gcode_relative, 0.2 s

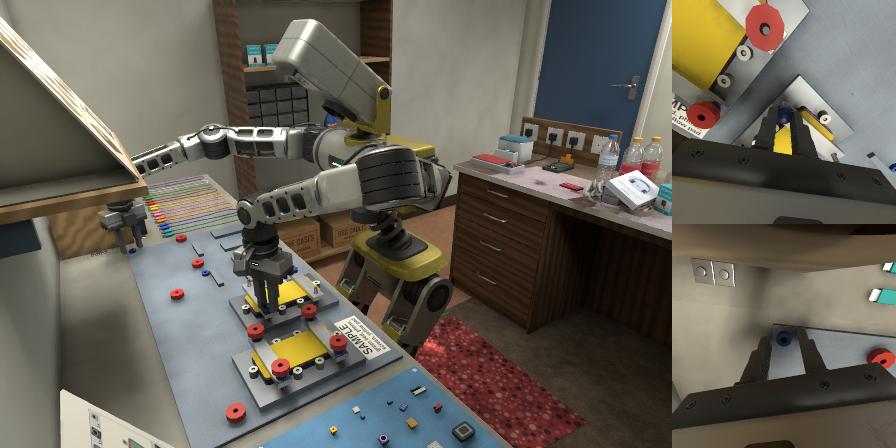R 576 -414 877, 0 0 -100, -95 -32 0, 36. L 389 136 918, 1 0 -100, 48 -88 0, 19. Base. Camera 648 832 1425, -48 -77 -42, -84 54 -3

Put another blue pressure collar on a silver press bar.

T1 G91 G1 X0.5 Y-0.2 Z-5.1
T2 G91 G1 X0.2 Y-0.3 Z-1.7 A0.0 B0.0 C0.0 S12.9
